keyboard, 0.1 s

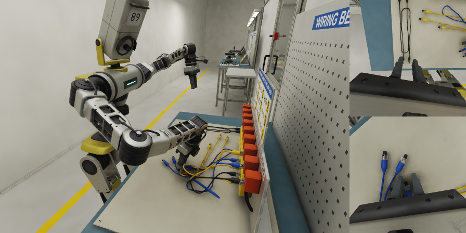R 36 515 726, -26 94 21, 62 0 79, 22. L 115 269 1120, 17 98 -10, -50 0 -87, 24. Base. Camera 530, 0 38 92, 100 0 0

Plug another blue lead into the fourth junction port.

-
